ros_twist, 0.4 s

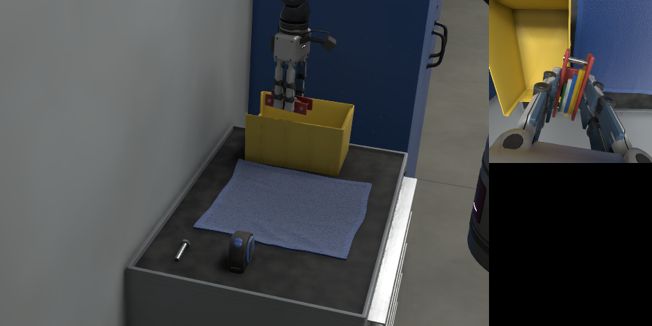R 613 -19 183, 0 0 -100, 21 98 0, 35. Camera 254 1658 918, 23 -85 -47, -96 -28 4

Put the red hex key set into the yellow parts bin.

twist: {linear: {x: 0.059, y: -0.160, z: -0.033}, angular: {x: 0.00, y: 0.01, z: 0.46}}
gripper: {position: 0.000}
